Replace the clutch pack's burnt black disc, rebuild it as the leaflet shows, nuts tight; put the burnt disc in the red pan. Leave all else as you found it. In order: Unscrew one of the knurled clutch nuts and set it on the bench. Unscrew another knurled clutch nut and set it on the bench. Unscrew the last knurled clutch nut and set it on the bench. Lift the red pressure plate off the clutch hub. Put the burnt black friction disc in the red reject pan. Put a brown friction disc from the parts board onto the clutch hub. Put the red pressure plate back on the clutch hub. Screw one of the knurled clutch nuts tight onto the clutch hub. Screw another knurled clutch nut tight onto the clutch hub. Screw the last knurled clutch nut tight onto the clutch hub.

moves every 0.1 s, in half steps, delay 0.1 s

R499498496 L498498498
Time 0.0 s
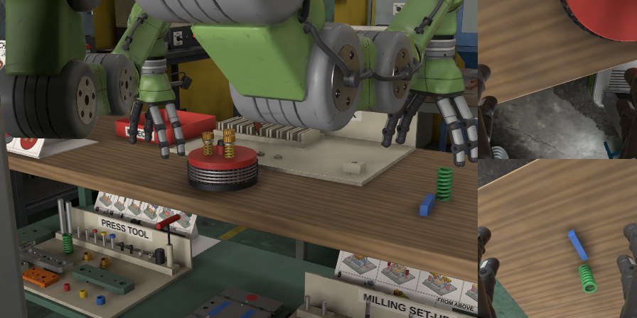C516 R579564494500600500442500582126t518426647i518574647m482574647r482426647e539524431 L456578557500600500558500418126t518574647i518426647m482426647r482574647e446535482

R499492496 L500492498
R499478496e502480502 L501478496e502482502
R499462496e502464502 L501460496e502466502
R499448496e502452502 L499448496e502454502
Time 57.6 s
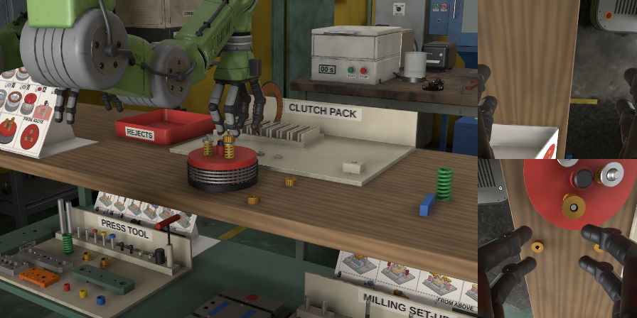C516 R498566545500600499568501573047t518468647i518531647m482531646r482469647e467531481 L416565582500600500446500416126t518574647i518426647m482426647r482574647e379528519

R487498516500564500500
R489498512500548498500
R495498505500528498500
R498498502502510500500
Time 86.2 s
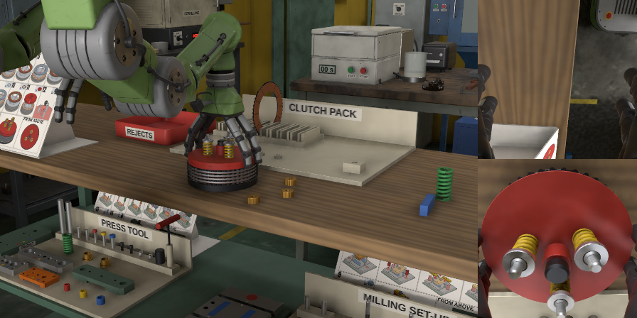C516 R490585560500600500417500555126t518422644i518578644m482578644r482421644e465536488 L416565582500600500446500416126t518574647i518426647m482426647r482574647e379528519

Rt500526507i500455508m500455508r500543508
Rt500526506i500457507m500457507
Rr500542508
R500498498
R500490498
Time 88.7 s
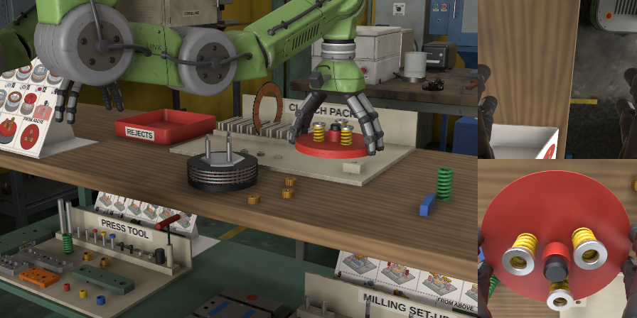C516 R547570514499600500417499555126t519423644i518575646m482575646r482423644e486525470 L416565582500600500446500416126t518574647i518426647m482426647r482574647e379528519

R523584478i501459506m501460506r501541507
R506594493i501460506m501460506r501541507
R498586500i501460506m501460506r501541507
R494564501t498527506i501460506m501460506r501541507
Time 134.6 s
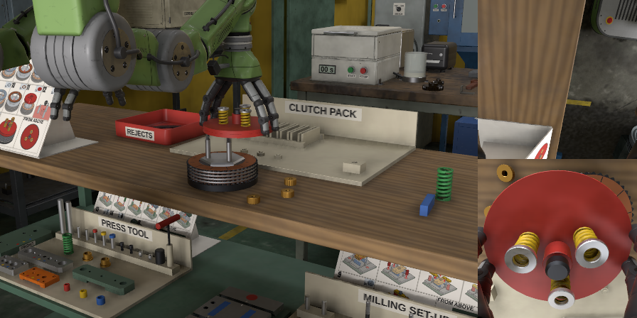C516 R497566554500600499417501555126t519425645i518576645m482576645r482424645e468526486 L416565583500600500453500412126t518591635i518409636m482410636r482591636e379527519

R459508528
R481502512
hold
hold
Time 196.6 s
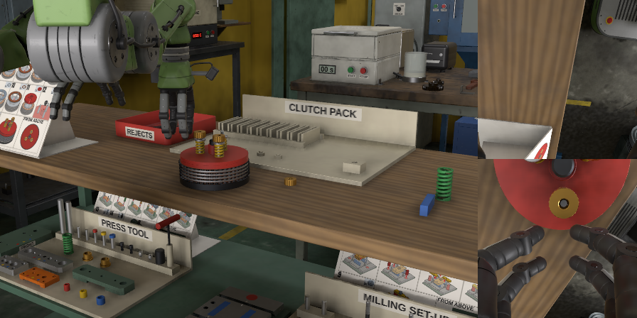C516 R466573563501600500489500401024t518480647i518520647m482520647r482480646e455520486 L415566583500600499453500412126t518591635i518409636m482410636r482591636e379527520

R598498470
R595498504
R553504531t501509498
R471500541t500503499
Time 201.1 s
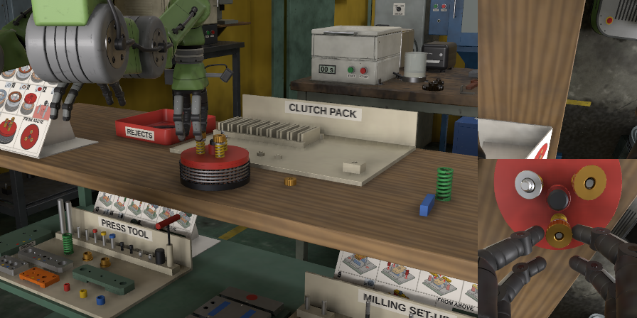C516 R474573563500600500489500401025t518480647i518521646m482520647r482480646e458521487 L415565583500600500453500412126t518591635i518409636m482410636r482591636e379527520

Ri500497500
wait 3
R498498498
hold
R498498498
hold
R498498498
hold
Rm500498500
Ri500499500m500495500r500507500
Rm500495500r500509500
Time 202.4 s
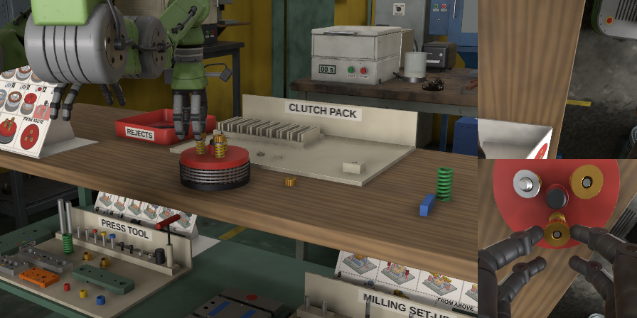C516 R474573562500600500489500401024t518480647i518520647m482518647r482481646e458521487 L415565583500600500453500412126t518591635i518409636m482410636r482591636e379527520

R499498496m500495500r500504500
Ri500499500m500495500r500505500
Rt500513496i500481493m500483493r500516493
Rt500529485i500460477m500464476r500536477
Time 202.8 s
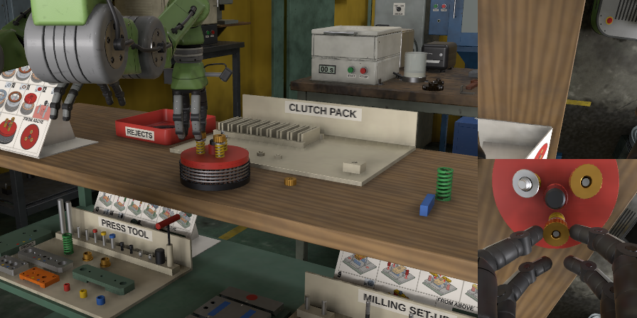C516 R474573562500600500489500401022t518480647i518518647m482511646r482490646e458521487 L415565583500600499453500412126t518591635i518409636m482410636r482591636e379527520

Rt500541473i500448458m500453458r500547458
R498498498i500448457m500459462r500541462
Rt501540473i500448457m500459463r500541463
Rt501539474m500459464r500541464
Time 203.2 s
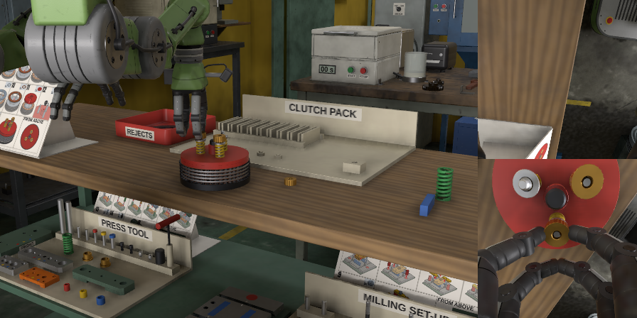C516 R474573562500600500490500401018t518483645i518517646m482505642r482496642e458521487 L415565583500600499453500412126t518591635i518409636m482410636r482591636e379527520

hold
hold
R500496498500514498500
R500496502500528498500
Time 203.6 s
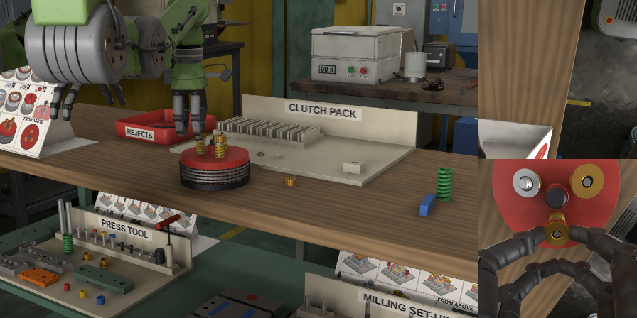C516 R474573562500600500487500401018t518483645i518517646m482505642r482496642e458521487 L415565583500600500453500412126t518591635i518409636m482410636r482591636e379527520

R500496502500536500500
R502496502500538500500
R502498502500538500500
R504496503500540498500
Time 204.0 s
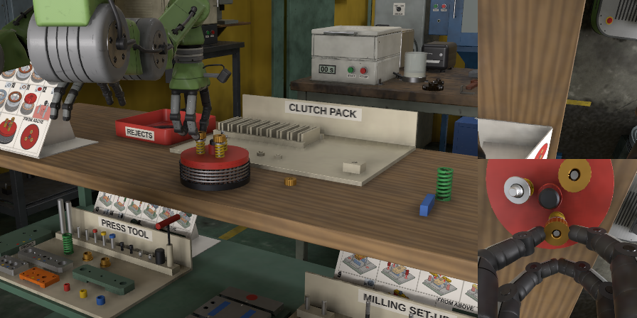C516 R474573564500600500463500407018t518483645i518517646m482505642r482496642e459522489 L415565583500600499453500412126t518591635i518409636m482410636r482591636e379527520

R506496501500540498500
R506496499500538498500
R507496497502526500500
hold
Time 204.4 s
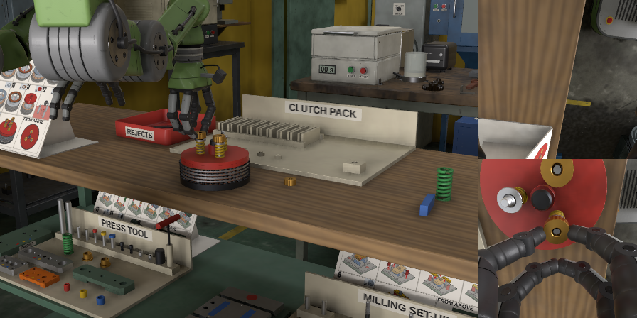C516 R475573565500600500442500418018t518483645i518517646m482505642r482496642e459523490 L415565583500600499453500412126t518591635i518409636m482410636r482591636e379527520

R501498494500504498500
R501498496
hold
R503496495500502500500
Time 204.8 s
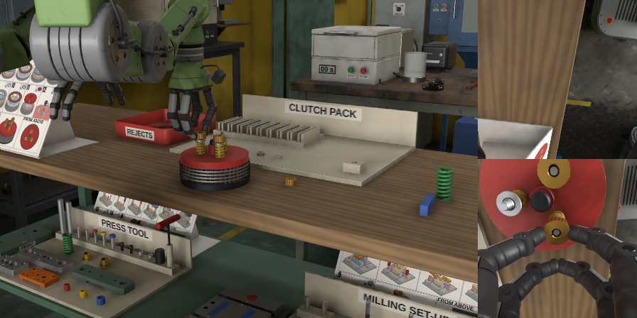C516 R475573565501600500441500419018t518483645i518517646m482505642r482496642e459523490 L415565583500600499453500412126t518591635i518409636m482410636r482591636e379527520

hold
R505496495500514500500
R509496496500530500500
R509496498502540500500
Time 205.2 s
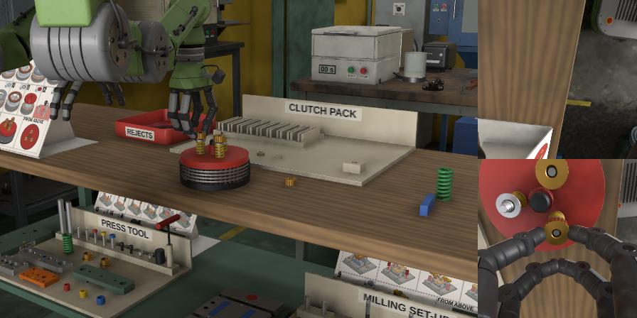C516 R475573565500600500434500425018t517483645i518517646m482505642r482496642e459523490 L415566583500600499453500412126t518591635i518409636m482410636r482591636e379527520

R509496498500542500500
R507496497500532500500
hold
hold
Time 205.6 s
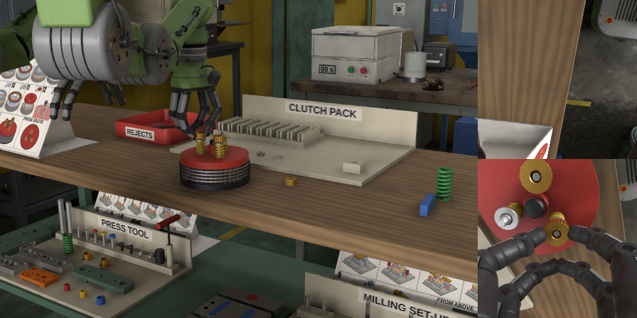C516 R476573565499600500421500439018t517483645i518517646m482505642r482496642e460524491 L415565583500600499453500412126t518591635i518409636m482410636r482591636e379527520

Rt502534480i499453466m500463471r500537471
Rt501516494i500477490m500482491r500518491
Rt500499500i500500501m500499500r500501500
R503498495t500499500i500501500m500501500r500499500
Rt500499499i500501499m500501499r500499499
Rt500499499i500501499m500501499r500499499
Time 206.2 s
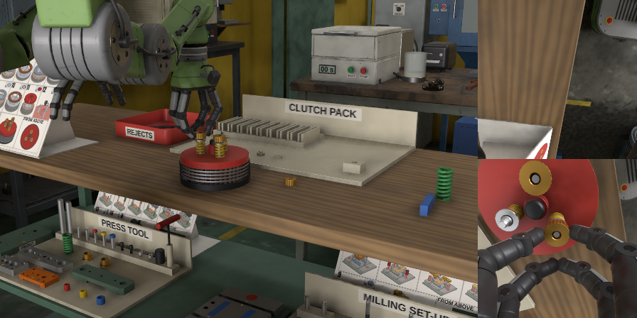C516 R476572565500600500420500440023t517480646i518519647m482507643r482494643e460524491 L415565583500600500453500412126t518591635i518409636m482410636r482591636e379527520

Rt500496500i500503500m500504500r500496500
Rt501491500i500508500m500514502r500486502
Rt501492501m500516503r500484503
Rt501496501i500505500m500514503r500486503
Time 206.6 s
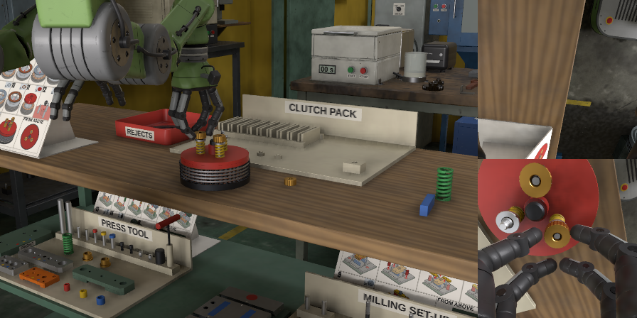C516 R476573565500600500420500440030t517476646i518522646m482511643r482489643e460524491 L415565583500600499453500412126t518591635i518409636m482410636r482591636e379527520

Rt501501501m500508502r500491502
Rm500504501
Rr500497501
hold
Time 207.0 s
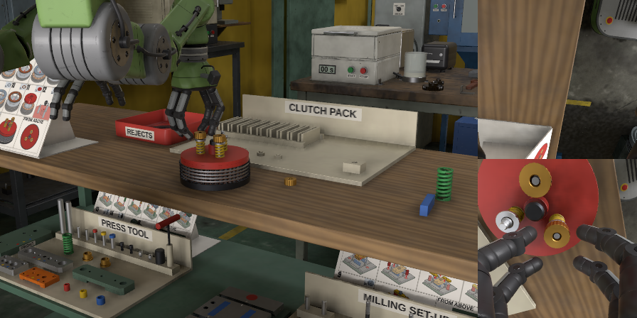C516 R476573565500600500420500440037t518474647i518527646m482525646r482474646e460524491 L415565583500600500453500412126t518591635i518409636m482410636r482591636e379527520

R500496498m500501500
R503476496
R507454495500502500500
R539456490500514500500
R579474484500530500500
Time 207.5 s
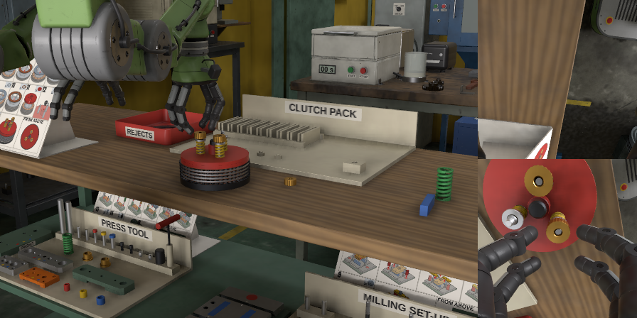C516 R477568565500600500420500440037t518474647i518527646m482526646r482474647e460522491 L415565583500600499453500412126t518591635i518409636m482410636r482591636e379527520

R606492479500540500500
R615498479500542500500
R617498479500540500500
R613498479500540498500
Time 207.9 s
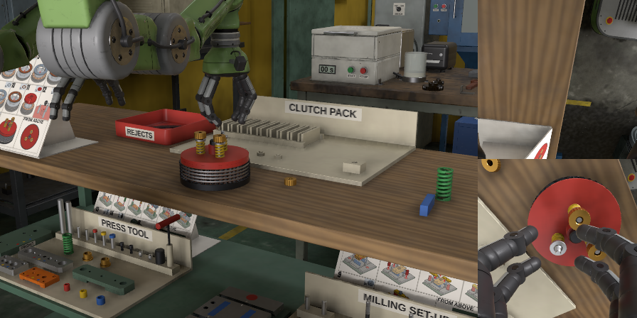C516 R499565561499600500406500465037t518474647i518527646m482526646r482474647e471519492 L415565583500600500453500412126t518591635i518409636m482410636r482591636e379528520

R608506480500540498500
R604520481500540498500
R581550484500530498500
R553580489500520498500
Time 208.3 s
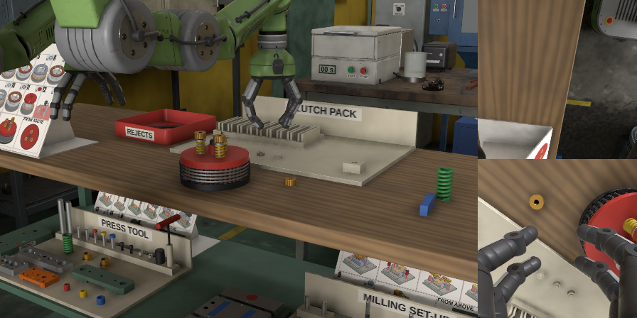C516 R522568557499600500400499493037t518474647i518527646m482526646r482474647e481520493 L415565583500600500453500412126t518591635i518409636m482410636r482591636e379528520

R524588493
R507576497
R496548497
hold
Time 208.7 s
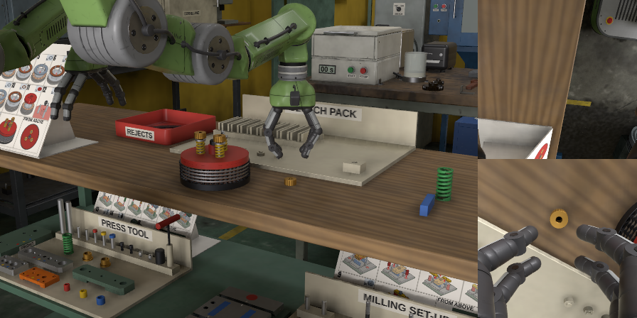C516 R527585556499600499400499499037t518474647i518527646m482526646r482474647e483526493 L416565583500600500453500412126t518591635i518409636m482410636r482591636e379528519

hold
hold
R498522502
R497544505
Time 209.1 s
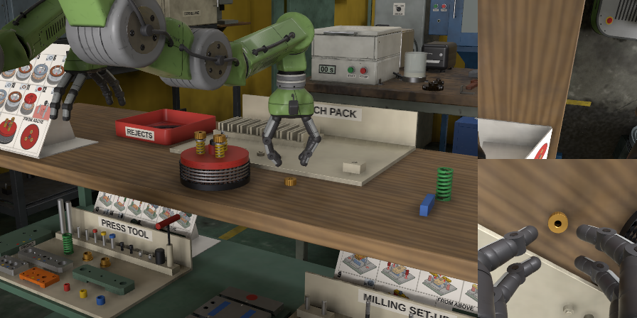C516 R526586556500600500400500499037t518474647i518527646m482526646r482474647e482526492 L415565583500600500453500412126t518591635i518409636m482410636r482591636e379527520

R495550503
R498540502
R496522497
R497508495
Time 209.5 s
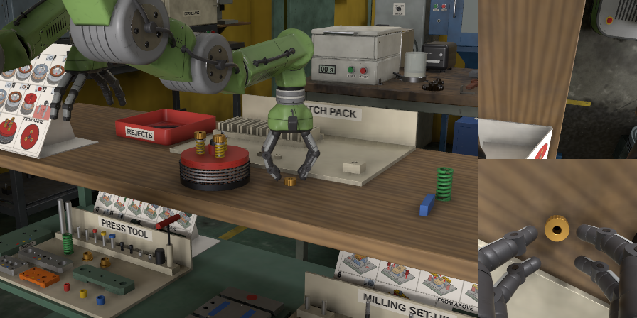C516 R526596557500600500400500498037t518474647i518527646m482526646r482474647e482528493 L416565583500600500453500412126t518591635i518409636m482410636r482591636e379527520

hold
R498500498
hold
Rt500503500i500498500m500498500r500503500
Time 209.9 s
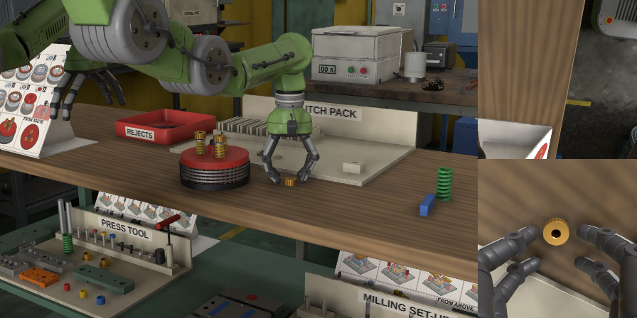C516 R526596557500600500400500499037t518474647i518527646m482526646r482474646e482528493 L415565583500600500453500412126t518591635i518409636m482410636r482591636e379527520

Rt500509500i500492500m500492500r500508500
R501502496t500512500i500489500m500489500r500512500
Rt500511500i500489500m500489500r500512500
Rt500505500i500494500m500496500r500505500
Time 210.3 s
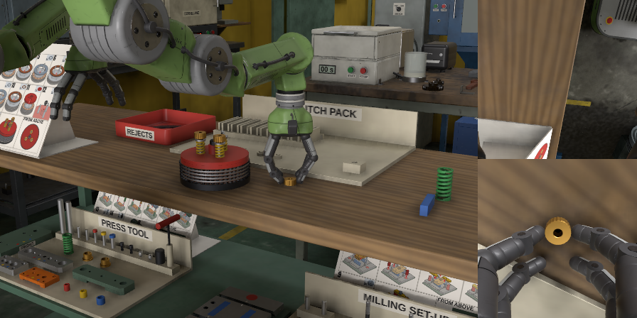C516 R526596557500600500400500499022t518483647i518520647m482517646r482483647e482528493 L415565583500600500453500412126t518591635i518409636m482410636r482591636e379527520

Rt500500499i500501500m500495500r500505500
Rt500505498i500495498m500497499r500503499
Rt500509497i500490497m500492497r500508497
Rt500513496i500485495m500489495r500511495
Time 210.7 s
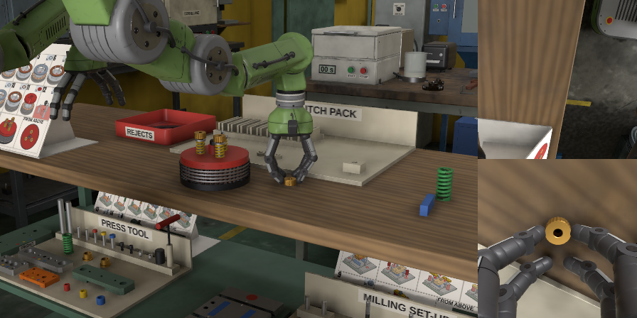C516 R526596557500600500400500498021t518483647i518520647m482512645r482489646e483528493 L415565583500600500453500412126t518591635i518409636m482410636r482591636e379528520

Ri500484495
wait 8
R498500498
R498492498
R498478498
R498450498
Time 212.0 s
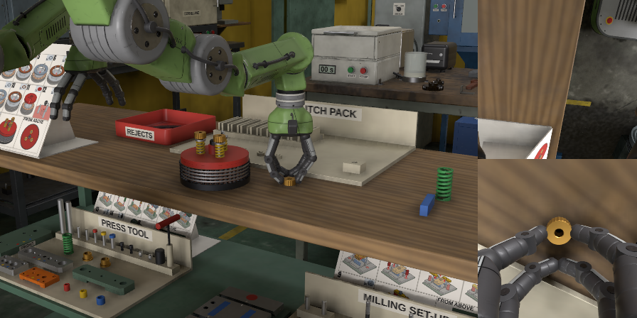C516 R526595557500600500400500499020t518484647i518520647m482507643r482494643e482528493 L416565583500600500453500412126t518591635i518409636m482410636r482591636e379527520

R498426498
R498404498
R494392499498504500500
R480392508498512500500
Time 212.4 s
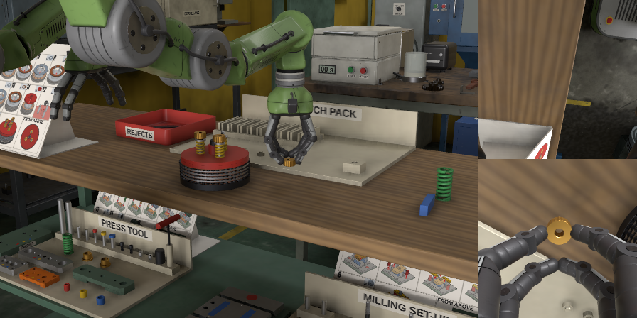C516 R526579557501600501400501499020t518484647i518520647m482507643r482494643e482523493 L415565583500600500453500412126t518591635i518409636m482410636r482591636e379527520

R457406520500524502500
R428438532500538502500e475466521 Le502502502
R407468542498550502500
R396488546498556500500
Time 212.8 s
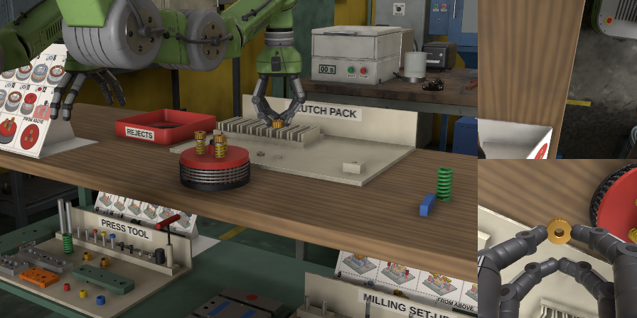C516 R518564561500600501401500515020t518484647i518520647m482507643r482494643e479518495 L416565583500600499453500412126t518591635i518409636m482410636r482591636e379528520

R399496544500556500500
R413496537500548500500
R433498527500538502500
R465498513502522502500
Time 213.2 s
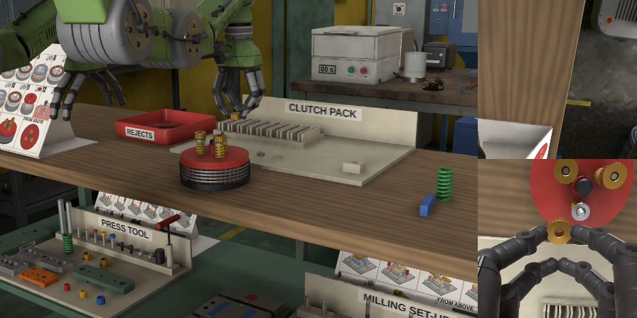C516 R497563571501600499415501553020t518484647i518520647m482507643r482494643e470519501 L415565583500600499453500412126t518591635i518409636m482410636r482591636e379528520

hold
hold
R501498496
R499502496
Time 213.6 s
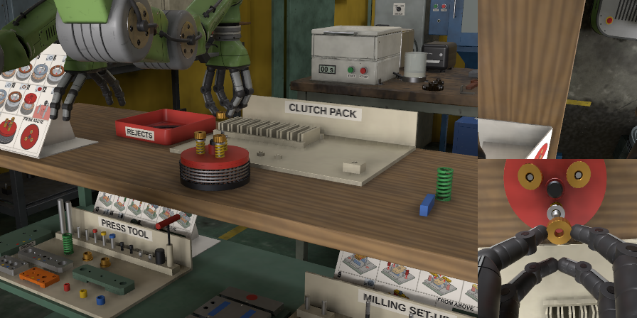C516 R494563572500600500419500559020t518484647i518520647m482507643r482494643e469519501 L415565583500600500453500412126t518591635i518409636m482410636r482591636e379528520

R497514493
R498528489
R500530490
R502526492
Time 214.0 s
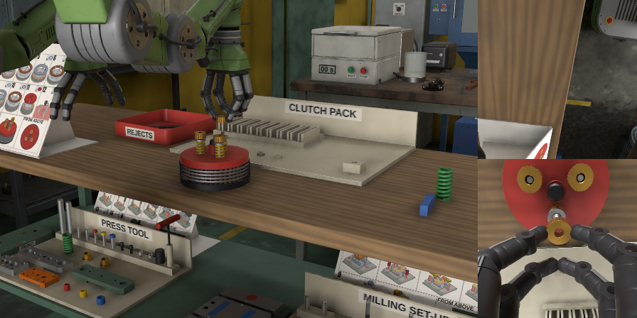C516 R494567571500600500419500558020t518484647i518520647m482507643r482494643e469522500 L415565583500600499453500412126t518591635i518409636m482410636r482591636e379528520

R501520494e500520502
R499514496e499518504
R498506498e499508504
Re499498504
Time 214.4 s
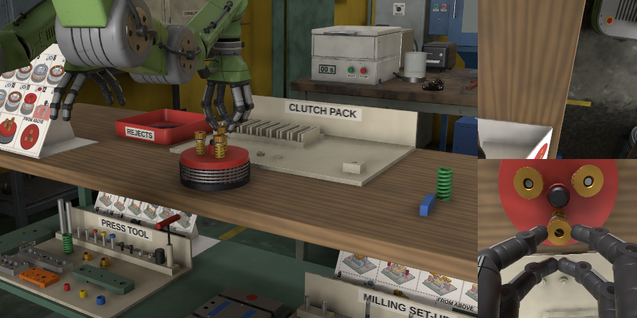C516 R494571571500600500419500559020t518484647i518520647m482507643r482494643e469526500 L415565583500600500453500412126t518591635i518409636m482410636r482591636e379528520

R499498496
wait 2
Rt500507497i500488496m500497499r500503499
Rt500503499i500496499m500499500r500501500
Rt500499500i500501500m500501500r500499500
Rt500499500i500501500m500501500r500499500
Rt500498500i500502500m500502500r500498500
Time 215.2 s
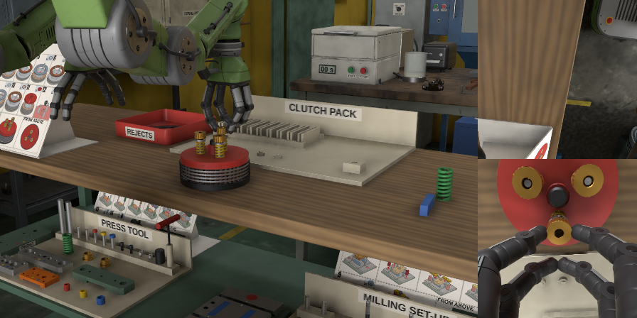C516 R494571571500600500419500558024t518482647i518522647m482508643r482492644e469525499 L415565583500600500453500412126t518591635i518409636m482410636r482591636e379528520

Rt500498500i500502500m500503500r500497500
Rt500497500i500503500m500503500r500497500
Ri500502500m500505501r500495501
Ri500499500m500507502r500493502
Rt500500499i500497499m500507502r500492502
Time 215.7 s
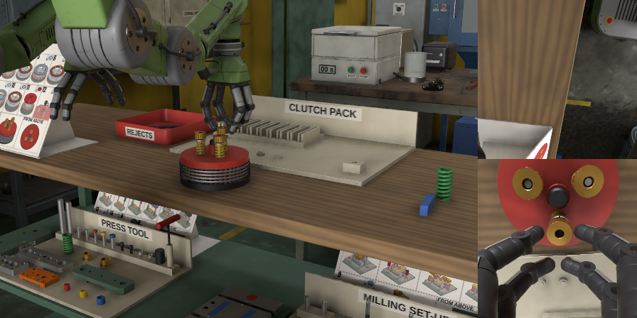C516 R494571571500600500419500558029t518480647i518525647m482513644r482488644e469525499 L415565583500600500453500412126t518591635i518409636m482410636r482591636e379528520

Ri500495499m500506502r500493502
hold
R504500501m500503501
R525500516
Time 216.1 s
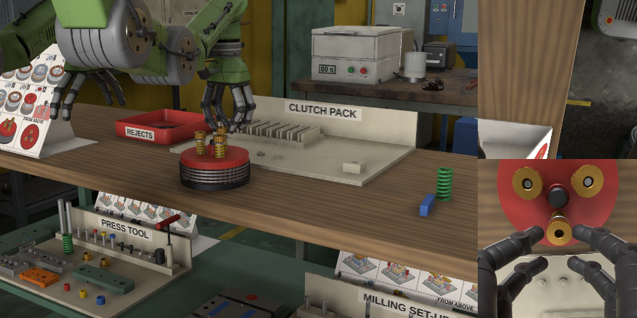C516 R494571571500600500419500558026t518480646i518522647m482519646r482481646e469525500 L415565583500600500453500412126t518591635i518409636m482410636r482591636e379528520

R542502533
R518500539i500497500
R474500527
R440498475r500499500
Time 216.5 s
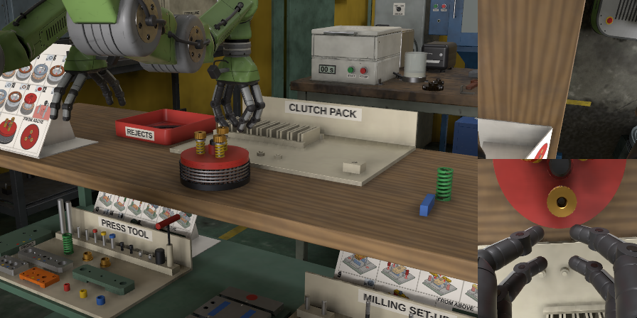C516 R496572578499600499419500558024t518480646i518520647m482520646r482481646e471521506 L416566583500600500453500412126t518591635i518409636m482410636r482591636e379528520

R431498420i500501500
R465498411
R508500440t502509498
R554498513t501503500
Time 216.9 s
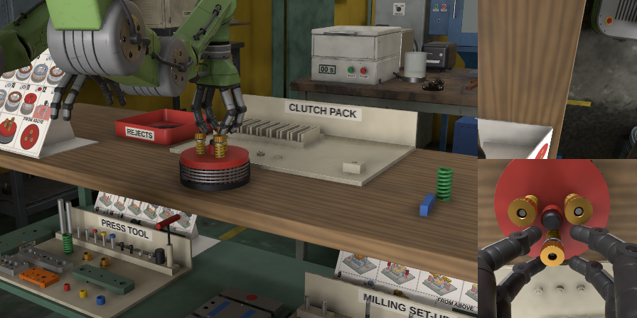C516 R490571565500600502419499558022t518483645i518521647m482520647r482480646e466529494 L415565583500600500453500412126t518591635i518409636m482410636r482591636e379528520

R571504572t501497501i500499500
R539500586498500500500
R492498556i500492498
R446500485i500497499
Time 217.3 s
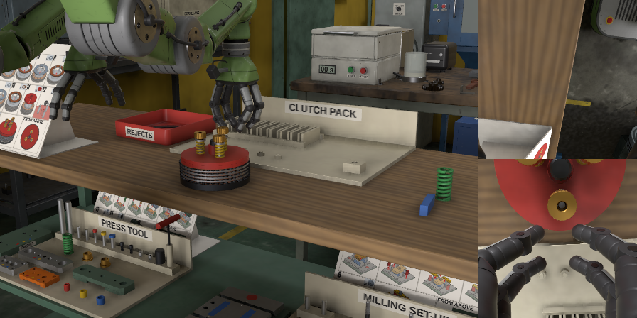C516 R497572578500600499419501558025t519480646i518521647m482520647r482480646e471521506 L416566584500600499453499412126t518591635i518409636m482410636r482591636e379528520

R429496420i500499500
R458496405
R502498433t501508498
R554498507
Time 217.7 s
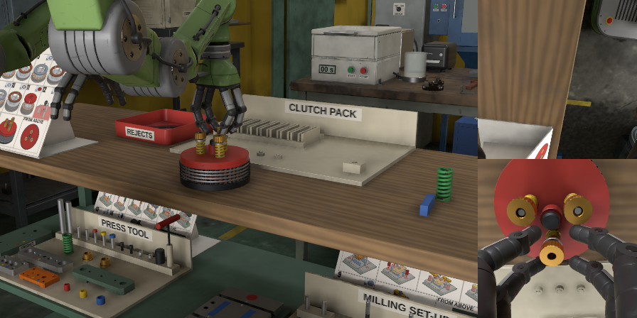C516 R490571565501600502419500558023t518482646i518522647m482520647r482480646e466530494 L415565582500600500453500412126t518591635i518409636m482410636r482591636e379528519

R572508568i500498499
R543502587t500498501
R499498561i500492498
R449500491
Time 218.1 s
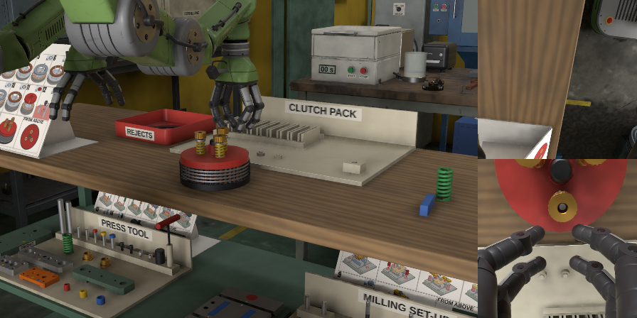C516 R497572578500600498419501558025t518480646i518521647m482520647r482480646e471521506 L416566584500600499453499412126t518591635i518409636m482410636r482591636e379528520

R428494424i500499500
R455494405
R497498428
R549498500e527478518
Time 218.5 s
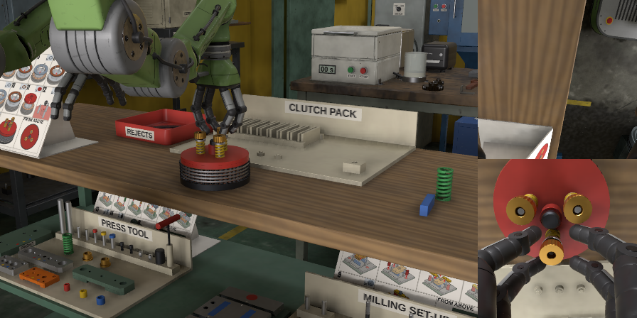C516 R490570565501600502419500558024t518482646i518521647m482520647r482480646e466530494 L415565582500600500453500412126t518591635i518409636m482410636r482591636e379528519

R570510566e547444567
R547504588e536440581 Le503500505
R505498564
R453498498
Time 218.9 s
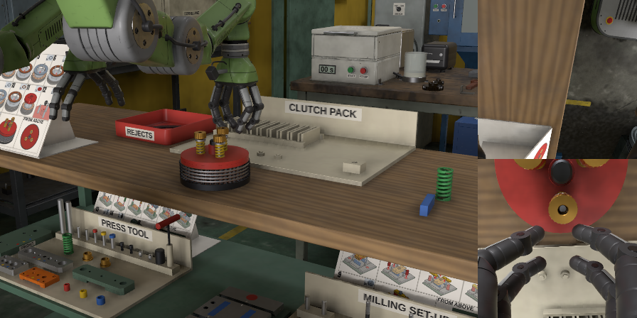C516 R497573578500600498419501558024t518480647i518521647m482520647r482480646e471521506 L416566584500600499453499412126t518591635i518409636m482410636r482591636e379528520

R429494430
R451496404
R492500423
R544496493t501504499
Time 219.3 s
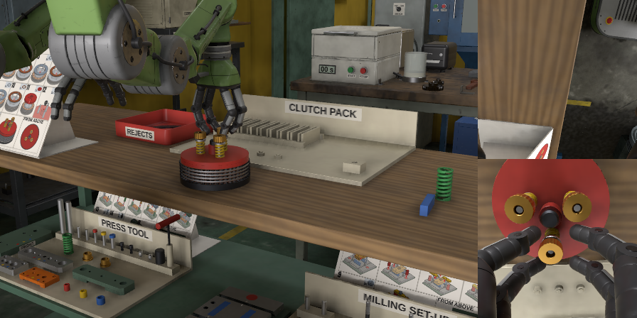C516 R489571565501600502419500558023t518483646i518521647m482520647r482479646e465529493 L415565582500600500453500412126t518591635i518409636m482410636r482591636e379528519

R571508560
R553504587t501497501
R510498568t500499500
R456500505
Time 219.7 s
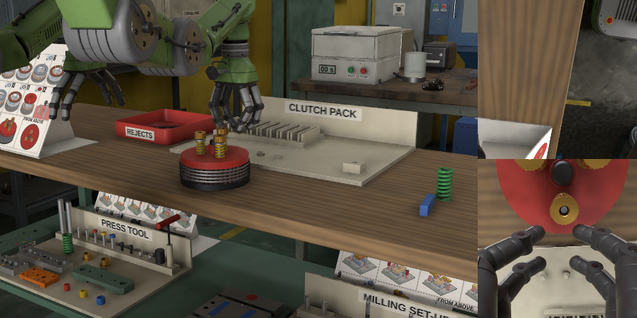C516 R497572578500600499419501558025t519480647i518521647m482520647r482480646e471521506 L416566584500600499453499412126t518591635i518409636m482410636r482591636e379528520

R430496434
R446494405
R486498419
R540496486
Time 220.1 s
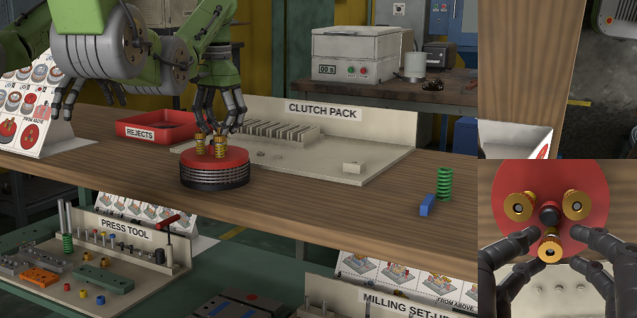C516 R489571565501600502419500558024t518482646i518522647m482520647r482479646e465530494 L415565582500600500453500412126t518591635i518409636m482410636r482591636e379528519

R568508555
R558504586
R515498573
R463500513
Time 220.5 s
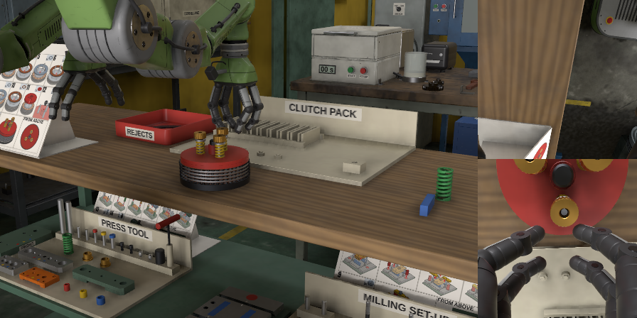C516 R497572577500600499419501558024t519481646i518521647m482520647r482480646e472522506 L416566583500600499453499412126t518591635i518409636m482410636r482591636e379528520

R433496441
R444494407
R482498419
R536498477
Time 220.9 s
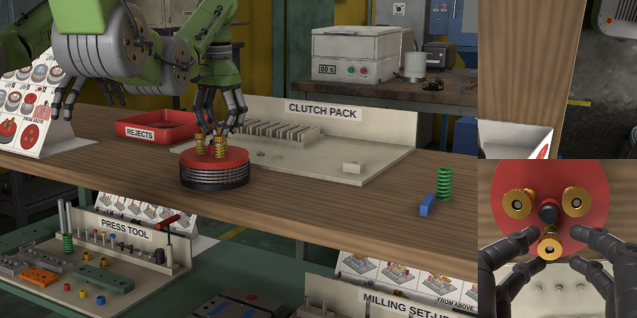C516 R489571565501600501419500558022t518482646i518520647m482520647r482480646e465530494 L415565582500600500453500412126t518591635i518409636m482410636r482591636e379528519

R567506549
R560504584t501496502
R521498576t500499501
R467500522
